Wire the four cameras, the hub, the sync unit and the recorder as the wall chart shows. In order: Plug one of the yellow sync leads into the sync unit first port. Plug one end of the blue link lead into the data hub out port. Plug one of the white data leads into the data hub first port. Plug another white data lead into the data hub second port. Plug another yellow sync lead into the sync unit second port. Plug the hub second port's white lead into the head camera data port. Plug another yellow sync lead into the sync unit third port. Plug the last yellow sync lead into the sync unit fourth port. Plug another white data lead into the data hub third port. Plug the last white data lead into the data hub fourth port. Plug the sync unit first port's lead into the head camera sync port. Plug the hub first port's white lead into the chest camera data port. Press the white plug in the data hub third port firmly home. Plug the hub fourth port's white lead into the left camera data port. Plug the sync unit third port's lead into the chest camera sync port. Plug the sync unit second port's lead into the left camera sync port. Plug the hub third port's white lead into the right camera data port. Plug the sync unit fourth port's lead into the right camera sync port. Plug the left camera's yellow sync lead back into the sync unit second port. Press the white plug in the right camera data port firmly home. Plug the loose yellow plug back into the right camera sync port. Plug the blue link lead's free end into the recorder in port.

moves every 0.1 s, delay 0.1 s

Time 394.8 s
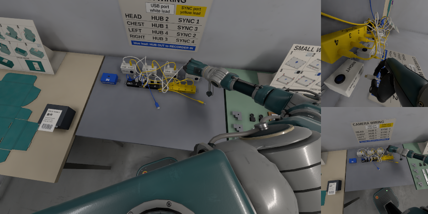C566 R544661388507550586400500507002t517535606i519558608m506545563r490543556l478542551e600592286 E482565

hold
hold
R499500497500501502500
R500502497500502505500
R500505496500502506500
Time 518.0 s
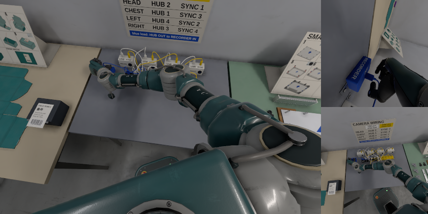C566 R421655384509543590400502508014t517527607i517568608m506543574r490541565l478539559e512597316 E482565

R497498479t500501500
R497497474i500499500
R499496471
R502494468e509503500
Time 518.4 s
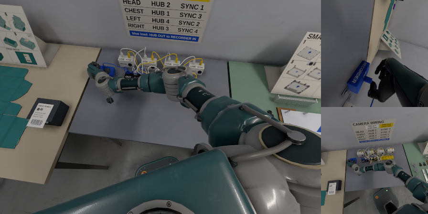C566 R420654375508543590400502508013t517527607i517567608m506543574r490541566l478539560e515599316 E482565

R504491464499500501500e511503501
R506489460e513504501
R509487459499500501500t500497500i500503500e515506500
R512487459499500501500t499494500i499505500e516505500
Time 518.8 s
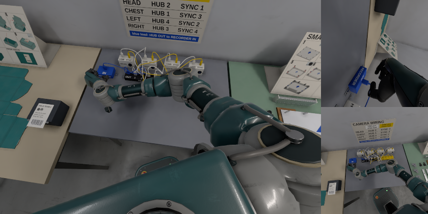C566 R422650360508544589400501508013t517527607i517567608m506543574r490541566l478539560e521601316 E482565

R516486461499500501500e518504500
R522488463498500500500e522504501
R527489465496499500500t500498500i500502500e527503502
R533490467495499500500t499495500i499505499e533501502
